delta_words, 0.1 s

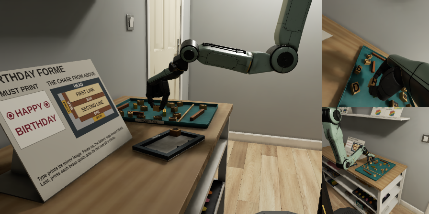R -14 288 1178, -4 100 2, -82 -4 56, 12, tips 20 35 148, 21 80 150, 8 52 82, -13 48 73. Base. Camera 349, 0 24 97, 100 0 0

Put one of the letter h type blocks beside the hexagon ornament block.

R right 6 up 13 near 28 cw 1 close 12t501509498i501491498m500500496r500501497
